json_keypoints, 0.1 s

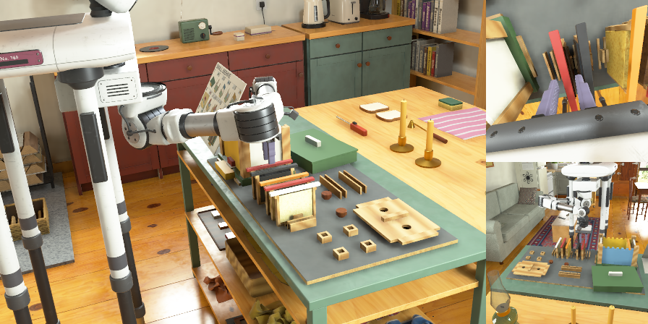R 597 94 142, 1 0 -100, 13 -99 0, 28. Base. Camera 236 -1453 807, 16 91 -39, 98 -21 -7
{"arm": {"points": [595.7, 94.2, 262.0, 593.5, 118.4, 142.0, 599.9, 70.5, 142.0]}, "base": [0.0, 0.0, 0.000]}

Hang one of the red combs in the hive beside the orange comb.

{"arm": {"points": [596.2, 94.7, 244.2, 594.0, 118.9, 124.2, 600.6, 71.0, 124.2]}, "base": [-0.1, -0.1, 0.000]}
